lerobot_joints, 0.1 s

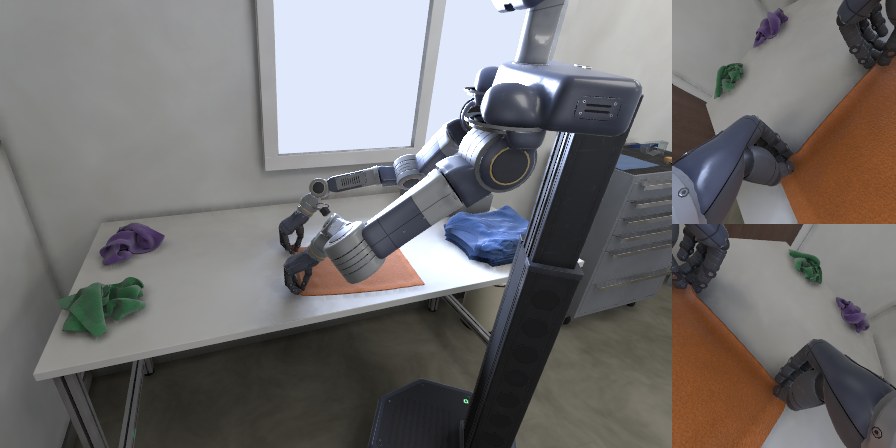R joints 21 45 -58 41 63 -44 -42, 617 -130 817, -1 -2 -100, 72 69 -2, 0, tips 16 36 125, 20 53 126, 2 49 126, -12 47 122, -28 49 109. L joints 20 51 -104 72 16 -64 93, 516 56 816, -2 -1 -100, -98 -21 2, 0, tips 13 -37 125, 20 -53 126, 3 -50 126, -13 -47 121, -28 -49 110. Torso joints 693. Base. Camera 169 891 1491, 25 -85 -46, -95 -30 4
{"right_j1.pos": 21.0, "right_j2.pos": 45.4, "right_j3.pos": -57.5, "right_j4.pos": 41.1, "right_j5.pos": 62.8, "right_j6.pos": -44.2, "right_j7.pos": -42.3, "right_grip.pos": 0, "right_thumb_x.pos": 15.6, "right_thumb_y.pos": 36.2, "right_thumb_z.pos": 124.6, "right_index_x.pos": 20.0, "right_index_y.pos": 52.9, "right_index_z.pos": 126.1, "right_middle_x.pos": 2.5, "right_middle_y.pos": 48.9, "right_middle_z.pos": 126.2, "right_ring_x.pos": -12.2, "right_ring_y.pos": 46.9, "right_ring_z.pos": 121.5, "right_little_x.pos": -28.0, "right_little_y.pos": 49.3, "right_little_z.pos": 109.4, "left_j1.pos": 20.0, "left_j2.pos": 51.1, "left_j3.pos": -104.1, "left_j4.pos": 71.7, "left_j5.pos": 15.7, "left_j6.pos": -63.9, "left_j7.pos": 92.7, "left_grip.pos": 0, "left_thumb_x.pos": 13.5, "left_thumb_y.pos": -36.5, "left_thumb_z.pos": 124.7, "left_index_x.pos": 19.8, "left_index_y.pos": -52.8, "left_index_z.pos": 126.0, "left_middle_x.pos": 3.0, "left_middle_y.pos": -50.0, "left_middle_z.pos": 126.3, "left_ring_x.pos": -12.7, "left_ring_y.pos": -47.0, "left_ring_z.pos": 121.2, "left_little_x.pos": -27.8, "left_little_y.pos": -49.3, "left_little_z.pos": 109.5, "t1.pos": 692.8, "forward.pos": 0.0, "left.pos": 0.0, "turn_left.pos": 0.0}

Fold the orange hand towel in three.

{"right_j1.pos": 20.7, "right_j2.pos": 45.3, "right_j3.pos": -57.4, "right_j4.pos": 40.1, "right_j5.pos": 63.2, "right_j6.pos": -43.9, "right_j7.pos": -43.1, "right_grip.pos": 0, "right_thumb_x.pos": 21.8, "right_thumb_y.pos": 80.0, "right_thumb_z.pos": 98.8, "right_index_x.pos": 18.4, "right_index_y.pos": 27.3, "right_index_z.pos": 113.0, "right_middle_x.pos": 5.3, "right_middle_y.pos": 35.1, "right_middle_z.pos": 118.1, "right_ring_x.pos": -12.1, "right_ring_y.pos": 46.9, "right_ring_z.pos": 121.5, "right_little_x.pos": -27.9, "right_little_y.pos": 49.2, "right_little_z.pos": 109.4, "left_j1.pos": 19.9, "left_j2.pos": 50.9, "left_j3.pos": -104.3, "left_j4.pos": 71.1, "left_j5.pos": 15.5, "left_j6.pos": -63.7, "left_j7.pos": 92.8, "left_grip.pos": 0, "left_thumb_x.pos": 21.5, "left_thumb_y.pos": -81.3, "left_thumb_z.pos": 98.0, "left_index_x.pos": 18.9, "left_index_y.pos": -26.7, "left_index_z.pos": 113.1, "left_middle_x.pos": 5.0, "left_middle_y.pos": -36.0, "left_middle_z.pos": 117.8, "left_ring_x.pos": -12.7, "left_ring_y.pos": -47.4, "left_ring_z.pos": 121.1, "left_little_x.pos": -27.7, "left_little_y.pos": -49.5, "left_little_z.pos": 109.5, "t1.pos": 692.2, "forward.pos": -0.1, "left.pos": 0.3, "turn_left.pos": 0.0}
